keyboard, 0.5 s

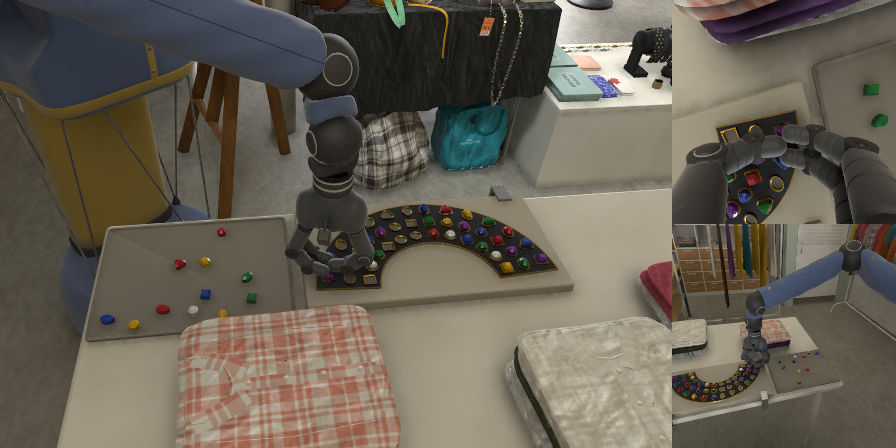R 11 706 683, -1 100 1, -98 -1 21, 0, tips 0 -9 157, 15 7 159, -15 6 160. Base. Camera 725, 2 66 75, 100 -3 0

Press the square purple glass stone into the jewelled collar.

> f20 w1 thumb 0 4 -2 index 0 -2 -1 middle 0 -2 -2
